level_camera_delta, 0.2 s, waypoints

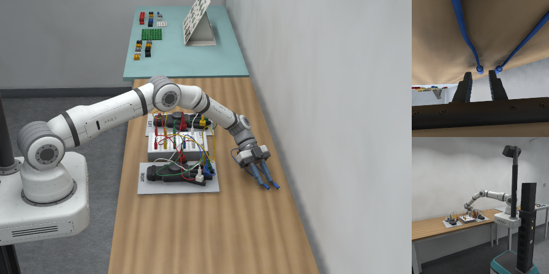R 219 1026 1442, 40 58 -71, 87 1 49, 28. Base. Camera 1051, 1 51 86, 100 -1 0

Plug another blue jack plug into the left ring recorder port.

R502508496500501499500 B500500500
